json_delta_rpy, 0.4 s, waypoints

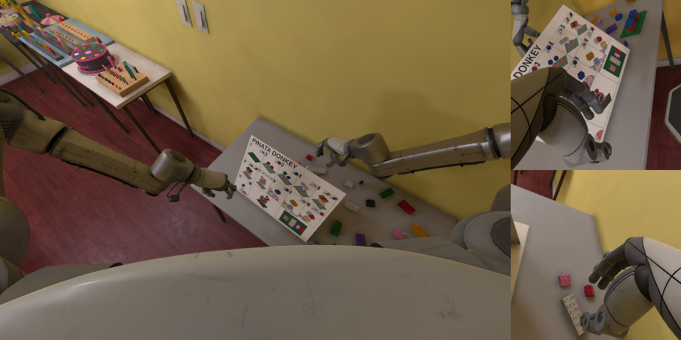R 529 -330 192, -1 1 -100, 95 33 0, 44, tips 14 21 134, 25 81 135, 7 81 135, -11 43 71. L 394 108 198, 0 0 -100, 0 100 0, 42, tips 14 -22 134, 26 -80 135, 7 -80 135, -11 -43 71. Base. Camera 122 -6 851, 49 -3 -87, -7 -100 0

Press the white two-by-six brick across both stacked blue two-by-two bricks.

{"right": {"position": {"x": 27.9, "y": -28.5, "z": -75.1}, "rotation": {"roll": -0.5, "pitch": -0.4, "yaw": -25.5}, "thumb": {"thumb_x": -0.3, "thumb_y": -0.3, "thumb_z": 0.0}, "middle": {"middle_x": 0.0, "middle_y": 0.6, "middle_z": 0.0}, "ring": {"ring_x": 0.0, "ring_y": 0.3, "ring_z": -0.7}}, "left": {"position": {"x": 0.0, "y": 0.0, "z": 0.3}, "rotation": {"roll": 0.0, "pitch": -0.1, "yaw": 0.0}, "grip": 0.41, "thumb": {"thumb_x": -0.3, "thumb_y": 0.4, "thumb_z": 0.2}, "index": {"index_x": 0.0, "index_y": -0.4, "index_z": 0.0}, "middle": {"middle_x": -0.1, "middle_y": -0.3, "middle_z": -0.1}, "ring": {"ring_x": 0.0, "ring_y": 0.0, "ring_z": 0.1}}, "base": {"forward": -0.1, "left": 0.0, "turn_left": 0.0}}
